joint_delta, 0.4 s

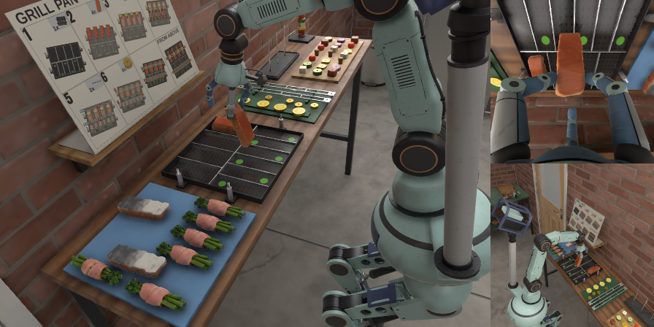R joints 10 3 95 3 62 -60, 465 -74 171, 16 -2 -99, 65 75 9, 67, tips 0 -33 144, 23 17 150, -55 32 146. Torso joints 147. Base. Camera 132 789 692, 27 -74 -62, -96 -26 -10

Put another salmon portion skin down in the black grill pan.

R538542474502540464485t500506498i493492497m500500500 B500500500
